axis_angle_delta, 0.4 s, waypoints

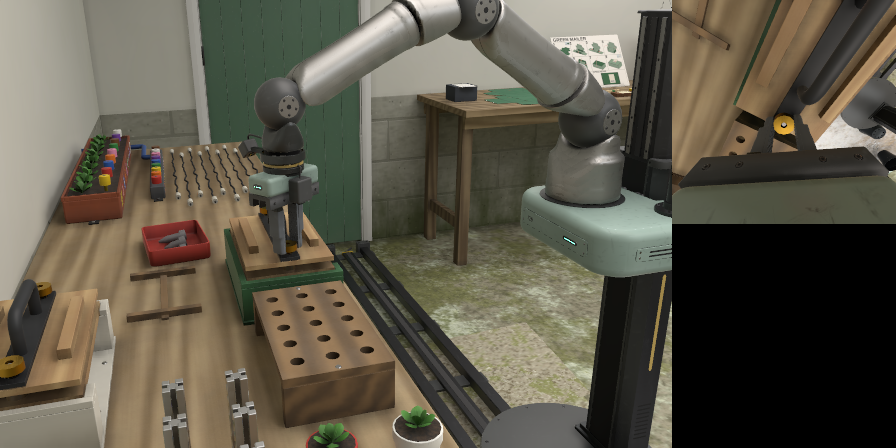R 681 136 119, 0 0 -100, -82 -57 0, 27. Camera 849 1090 486, -24 -91 -33, -96 26 -3

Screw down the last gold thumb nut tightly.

position: 0.0 0.0 0.0; rotation: 0.00 0.00 -1.00 32.0; gripper: 2.1
